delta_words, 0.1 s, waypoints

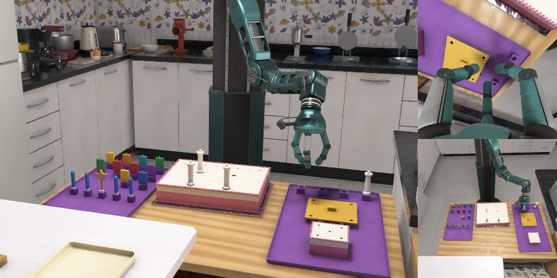R 309 510 1450, 4 100 -6, 33 5 94, 36, tips 0 -26 152, 23 13 152, -23 13 152. Base. Camera 653, 0 29 96, 100 -1 0

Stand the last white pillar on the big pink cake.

R right 30 down 5 away 4 tipnear 1 ccw 9 close 1t500500500i500500499m501500500 B500500500
